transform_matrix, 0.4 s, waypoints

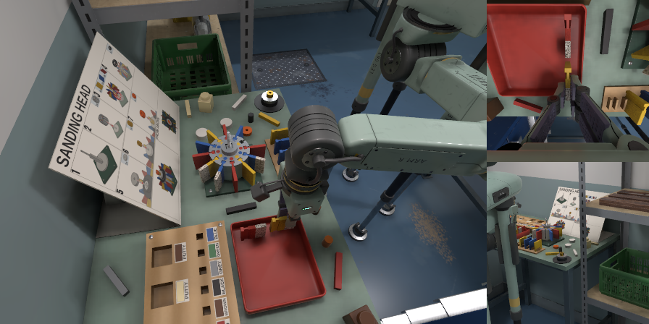R 719 132 874, 0 0 -100, -39 -92 0, 7. Base. Camera 939 286 1392, -34 -51 -79, -83 56 0
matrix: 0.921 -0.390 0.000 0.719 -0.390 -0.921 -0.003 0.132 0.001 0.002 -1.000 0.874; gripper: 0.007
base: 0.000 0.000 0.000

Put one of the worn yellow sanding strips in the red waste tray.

matrix: 0.921 -0.390 0.001 0.719 -0.390 -0.921 -0.003 0.132 0.002 0.002 -1.000 0.856; gripper: 0.000
